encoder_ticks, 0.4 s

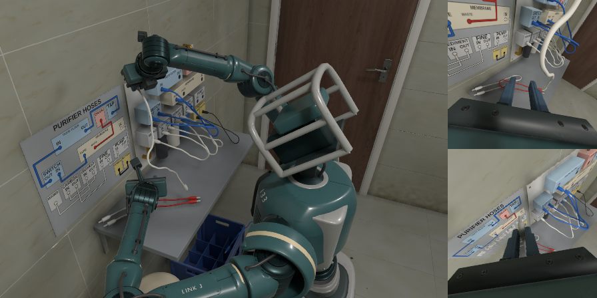R joints 145 -6 -118 45 104 -96 67, 558 -64 1369, 62 -39 -67, -52 -85 2, 13. L joints 98 50 -92 117 79 -27 19, 498 24 1099, 48 -77 -41, -85 -52 -1, 28. Torso joints 372. Base. Camera -21 691 1763, 31 -77 -56, -93 -38 1
3699,1979,702,2558,3229,960,2812,13,3166,2616,997,3379,2943,1742,2266,28,372,0,0,2048

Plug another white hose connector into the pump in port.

3699,1979,702,2558,3229,960,2812,0,3215,2717,1012,3436,3009,1640,2255,28,372,0,0,2048
